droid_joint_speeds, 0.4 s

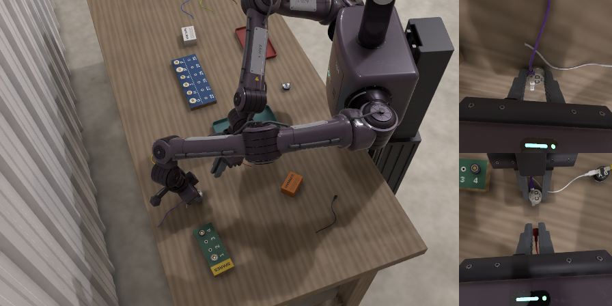R joints 116 -11 -123 89 -42 -2 -20, 501 164 79, 41 27 -87, 56 -83 1, 9. L joints 97 13 -138 46 -70 56 -29, 571 207 20, -32 -19 -93, 50 -86 0, 28. Torso joints 710. Base. Camera 433 986 1380, 2 -57 -82, -100 4 -4

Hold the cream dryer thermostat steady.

[-0.50, -0.09, 0.15, -0.59, -0.19, -0.11, -0.48, 1.00, 0.01, 0.02, 0.02, 0.03, -0.01, -0.03, 0.01, 1.00, -0.001, 0.000, 0.000, 0.000]
